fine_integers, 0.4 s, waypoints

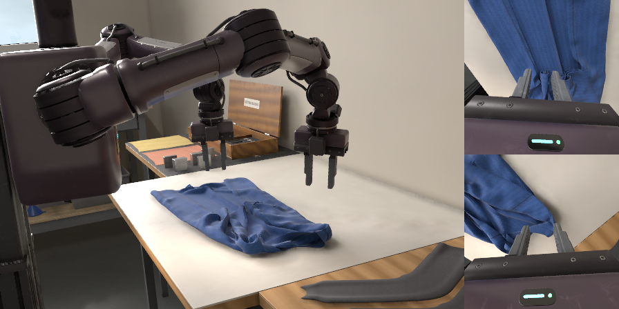R 574 -5 963, -1 13 -99, 77 -63 -10, 40. L 404 290 957, 0 1 -100, 96 -27 0, 33. Base. Camera 93 -1078 1307, 25 94 -22, 96 -27 -8
57418,-530,96275,-27283,-12775,-667,3970,40365,29003,95678,-24962,-18992,-56,3347,0,0,0

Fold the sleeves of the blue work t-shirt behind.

58722,1532,93733,-30148,-6577,-325,3970,39347,12956,94609,-22621,-21761,53,3347,1,-7,5
